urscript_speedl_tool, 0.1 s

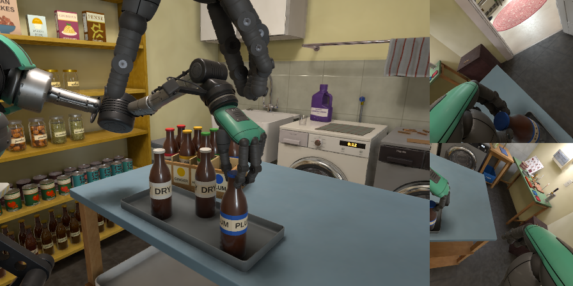R -27 13 261, 0 100 0, 97 0 25, 96, tips 15 -12 123, 21 106 124, 4 106 125, -13 107 122, -28 104 102. L 42 199 511, 0 100 0, -62 1 78, 17, tips 15 -26 124, 24 -59 125, 6 -58 125, -10 -40 63, -21 -39 57. Base. Camera 368, 0 25 97, 100 -1 0

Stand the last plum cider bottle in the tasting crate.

speedl(in_tool([0.000, 0.000, 0.000, 0.00, 0.00, 0.00]), a=5) # right
rq_move(0) # right
set_thumb([0.000, 0.000, 0.000]) # right
set_index([0.000, 0.000, 0.000]) # right
set_middle([0.000, 0.000, 0.000]) # right
set_ring([0.000, 0.000, 0.000]) # right
set_little([0.000, 0.000, 0.000]) # right
speedl(in_tool([0.000, 0.000, 0.000, 0.00, 0.00, 0.00]), a=5) # left
rq_move(248) # left
set_thumb([0.000, 0.000, 0.000]) # left
set_index([0.000, 0.000, 0.000]) # left
set_middle([0.000, 0.000, 0.000]) # left
set_ring([0.001, 0.001, -0.014]) # left
set_little([0.000, 0.000, 0.000]) # left
set_base([0.000, 0.000, 0.00])
